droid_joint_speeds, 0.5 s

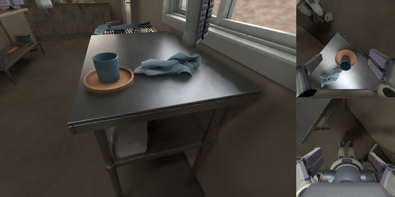R joints 163 7 92 76 -39 -108 79, 281 13 226, 0 0 -100, 0 -100 0, 120. L joints 170 -15 -85 81 36 -108 -73, 285 403 241, 4 -1 -100, 2 100 -1, 120. Torso joints 390. Head 31 37. Camera 131 45 265, 68 41 -61, 51 -86 0

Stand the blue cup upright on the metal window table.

[0.01, 0.00, 0.00, -0.01, 0.00, -0.01, 0.00, 0.00, -0.17, -0.09, 0.08, 0.42, 0.74, 0.39, -0.29, 0.00, -0.002, 0.00, 0.00]
